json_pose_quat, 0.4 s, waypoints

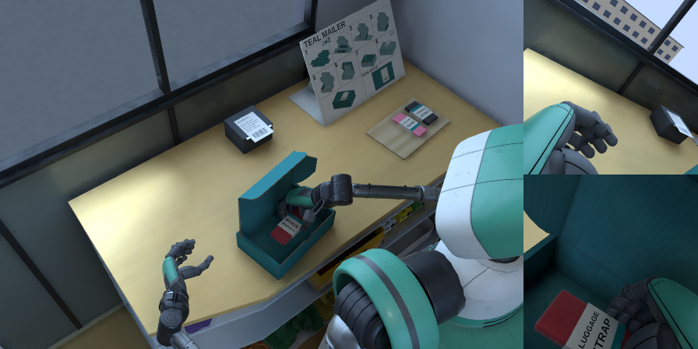R 449 125 74, -6 11 -99, 91 42 -1, 47, tips 15 16 124, 21 78 125, 4 78 125, -13 78 122, -27 76 109. L 434 401 141, 40 -86 -33, -91 -42 1, 48, tips 15 -15 124, 21 -78 126, 4 -78 125, -13 -79 122, -27 -81 110. Base. Camera -179 516 1205, 56 -26 -78, -43 -90 0
{"right": {"position": [0.449, 0.125, 0.074], "rotation": [0.055, -0.539, -0.840, -0.031], "gripper": 0.047, "thumb": [0.015, 0.016, 0.124], "index": [0.021, 0.078, 0.125], "middle": [0.004, 0.078, 0.125], "ring": [-0.013, 0.078, 0.122], "little": [-0.027, 0.076, 0.109]}, "left": {"position": [0.434, 0.401, 0.141], "rotation": [0.314, 0.688, -0.437, 0.487], "gripper": 0.048, "thumb": [0.015, -0.015, 0.124], "index": [0.021, -0.078, 0.126], "middle": [0.004, -0.078, 0.125], "ring": [-0.013, -0.079, 0.122], "little": [-0.027, -0.081, 0.110]}, "base": [0.000, 0.000, 0.000]}

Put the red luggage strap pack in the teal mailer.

{"right": {"position": [0.450, 0.124, 0.025], "rotation": [0.054, -0.540, -0.839, -0.034], "gripper": 0.032, "thumb": [0.015, 0.029, 0.122], "index": [0.021, 0.071, 0.124], "middle": [0.004, 0.075, 0.124], "ring": [-0.012, 0.075, 0.122], "little": [-0.027, 0.075, 0.109]}, "left": {"position": [0.433, 0.401, 0.141], "thumb": [0.015, -0.015, 0.125], "middle": [0.004, -0.078, 0.126], "ring": [-0.013, -0.080, 0.122]}}
